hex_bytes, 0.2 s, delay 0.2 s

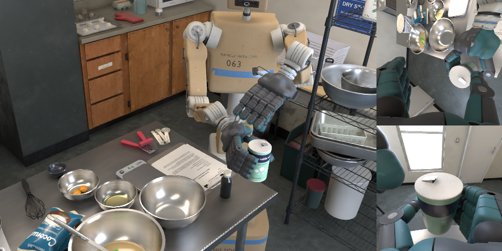R 281 901 1223, 57 31 -77, -80 -1 -60, 73, tips 0 -52 180, 43 47 183, 14 47 183, -14 47 183, -43 47 183. L 257 731 1226, -51 77 -38, 42 61 68, 156, tips 0 97 180, 43 -93 183, 14 -93 183, -14 -93 183, -43 -93 183. Camera 1113, 2 53 85, 100 -3 0

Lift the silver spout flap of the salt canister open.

8008008008008008009FF80080080080080080080080080080080080080080080087178D8797FA7B7A38000800800800800800800800800800800800800800800800
